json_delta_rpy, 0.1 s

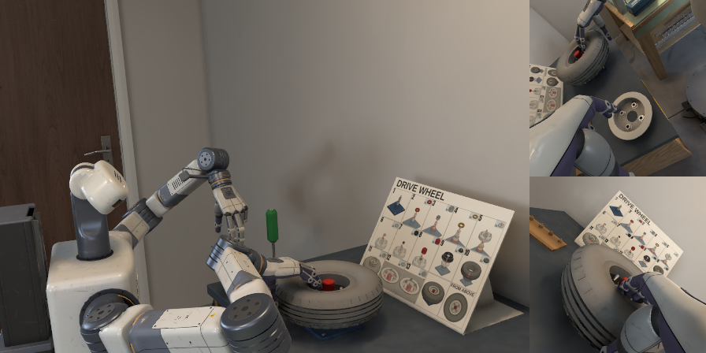R 478 -87 934, 35 8 -93, 90 25 36, 96, tips 15 -10 124, 21 103 125, 4 103 125, -12 103 121, -27 99 105. L 408 301 971, -3 8 -100, -26 96 8, 96, tips 15 12 123, 24 -106 124, 6 -106 126, -10 -40 66, -22 -39 60. Base. Camera 85 -1429 1562, 24 94 -24, 96 -26 -6

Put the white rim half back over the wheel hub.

{"right": {"position": {"x": -3.7, "y": -1.4, "z": 11.1}}}
